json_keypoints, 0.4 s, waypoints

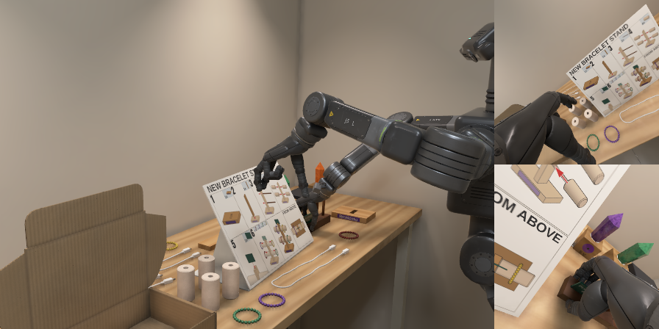R 565 -75 25, 0 0 -100, 100 -5 0, 36, tips 15 20 124, 21 71 126, 4 71 125, -12 71 121, -28 68 109. L 382 424 296, 0 0 -100, -100 0 0, 96, tips 15 12 123, 23 -106 124, 6 -106 125, -10 -40 66, -21 -39 59. Base. Camera -165 1416 604, 53 -82 -22, -84 -55 1
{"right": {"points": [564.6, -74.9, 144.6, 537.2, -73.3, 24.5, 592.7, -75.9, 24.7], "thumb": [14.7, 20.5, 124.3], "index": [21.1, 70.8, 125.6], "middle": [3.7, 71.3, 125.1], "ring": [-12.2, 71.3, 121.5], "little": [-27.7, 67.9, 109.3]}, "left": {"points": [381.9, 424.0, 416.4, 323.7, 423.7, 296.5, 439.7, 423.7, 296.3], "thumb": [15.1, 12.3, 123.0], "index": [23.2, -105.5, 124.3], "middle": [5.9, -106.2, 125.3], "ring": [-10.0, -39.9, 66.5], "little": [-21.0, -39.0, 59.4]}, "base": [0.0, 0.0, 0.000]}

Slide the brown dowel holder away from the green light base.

{"right": {"points": [561.1, -74.1, 144.6, 540.6, -73.0, 24.5, 581.8, -74.9, 24.6], "thumb": [14.6, 24.5, 124.0], "index": [21.1, 68.4, 124.6], "middle": [3.7, 69.9, 125.3], "ring": [-12.2, 69.7, 121.1], "little": [-27.6, 67.7, 109.3]}, "left": {"points": [381.6, 424.0, 416.5, 323.5, 423.8, 296.6, 439.5, 423.8, 296.4], "thumb": [15.0, 12.0, 123.1], "index": [23.1, -105.6, 124.2], "middle": [6.0, -106.2, 125.3], "ring": [-10.1, -39.2, 67.1], "little": [-20.7, -39.0, 59.3]}}
